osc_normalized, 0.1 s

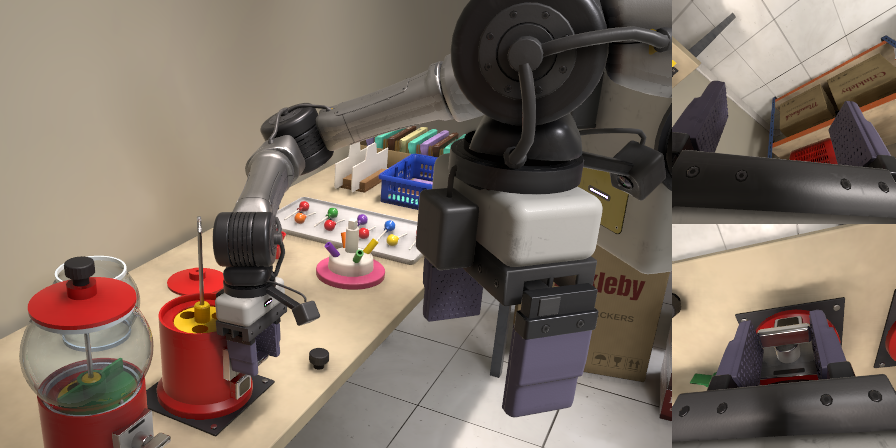R 455 -128 95, -6 6 -100, 71 70 0, 45. L 420 402 426, 0 0 -100, 0 100 0, 94. Base. Camera 628 730 649, -29 -88 -38, -95 30 4

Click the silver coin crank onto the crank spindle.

[0.000, 0.000, 0.000, 0.000, 0.000, 0.000, 0.25, 0.000, 0.000, 0.000, 0.000, 0.000, 0.000, -1.00, 0.000, 0.000, 0.000]
